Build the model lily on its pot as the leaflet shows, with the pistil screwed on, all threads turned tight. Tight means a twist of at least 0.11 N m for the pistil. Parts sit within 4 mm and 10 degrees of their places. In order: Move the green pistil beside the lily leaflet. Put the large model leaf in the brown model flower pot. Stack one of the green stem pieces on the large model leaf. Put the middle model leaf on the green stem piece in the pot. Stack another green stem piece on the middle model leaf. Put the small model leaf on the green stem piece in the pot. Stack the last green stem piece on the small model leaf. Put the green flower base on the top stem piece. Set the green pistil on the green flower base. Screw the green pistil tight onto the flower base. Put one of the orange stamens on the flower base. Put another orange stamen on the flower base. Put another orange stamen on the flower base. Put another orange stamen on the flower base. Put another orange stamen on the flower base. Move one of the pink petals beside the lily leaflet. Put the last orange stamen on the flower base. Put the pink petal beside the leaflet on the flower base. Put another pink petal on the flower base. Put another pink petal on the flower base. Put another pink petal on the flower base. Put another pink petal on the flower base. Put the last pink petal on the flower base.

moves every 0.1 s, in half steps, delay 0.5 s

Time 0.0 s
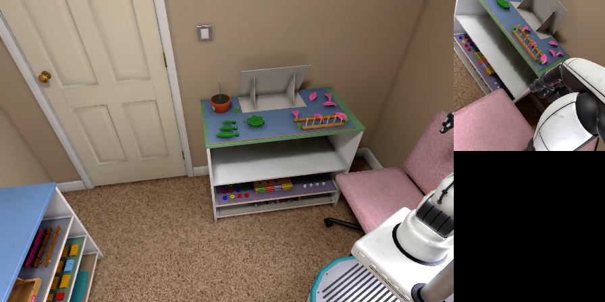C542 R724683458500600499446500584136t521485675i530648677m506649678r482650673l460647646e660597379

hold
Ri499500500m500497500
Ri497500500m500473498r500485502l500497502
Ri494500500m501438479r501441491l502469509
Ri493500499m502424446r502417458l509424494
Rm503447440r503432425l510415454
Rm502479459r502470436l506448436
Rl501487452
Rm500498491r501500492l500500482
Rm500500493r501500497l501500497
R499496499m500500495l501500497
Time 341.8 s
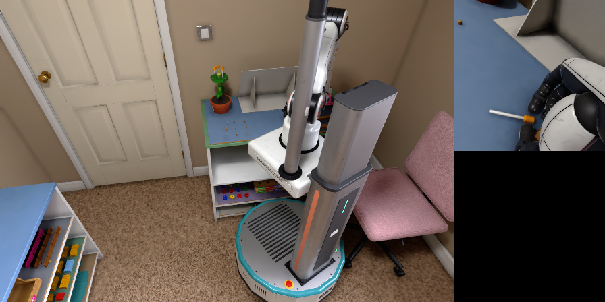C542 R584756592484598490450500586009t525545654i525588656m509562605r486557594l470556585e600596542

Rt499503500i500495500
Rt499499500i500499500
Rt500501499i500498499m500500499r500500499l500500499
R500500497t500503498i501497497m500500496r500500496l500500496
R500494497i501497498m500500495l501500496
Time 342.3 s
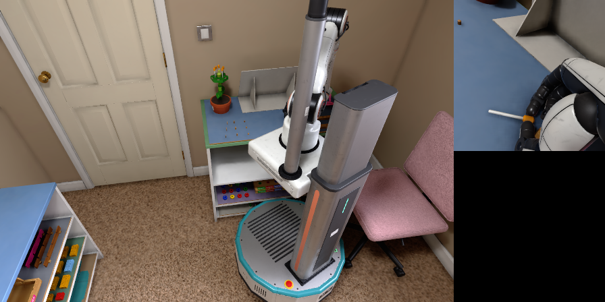C542 R584756592483598490450500587001t525549655i526581657m509561605r486557594l470556585e600596542

R499486499t500504499i501497499m500500495r500500496l501501496
R499480499m500500495r500500496l501501496
R499478499m500500496r500500496
R499472499t500502500m500500496r500501496l500501497
R499468499t500501500m500501498
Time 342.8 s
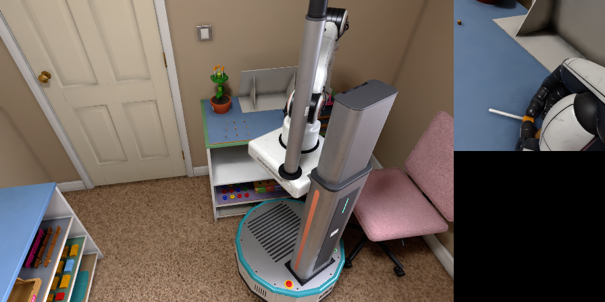C542 R584756592483598490450500587000t525550654i526578656m509562602r486557591l470556582e600596542

R499478499i500498499r499502499
Rm500500501l500500501
hold
hold
R500480497505484491500
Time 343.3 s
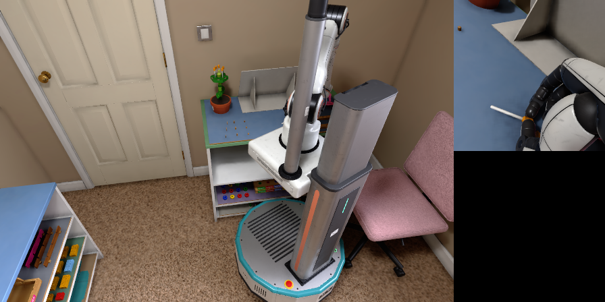C542 R584750592484598490450500587000t525552654i527578656m509562595r486558585l470557577e598591537

R497464494513468482500
R497456492520458478500
R498460487521452476500t501502499m500500501r500500501
R502464486524450479500t501503499i500497499
R505470483525450482500m500501500r500500499
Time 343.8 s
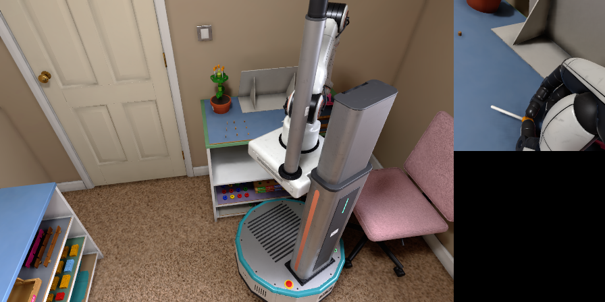C542 R584748592484598490449500586000t525551654i526578656m509562596r486559585l469558577e597589536

R507472480529450483500m500501498l501500499
R510474477531450487500t501504498i501496498m500501497r500501497l501500498
R513480477531452490500
R516484477531452493500t500504498m500500498r500501498l500501498
R519484476531450496500r500501498
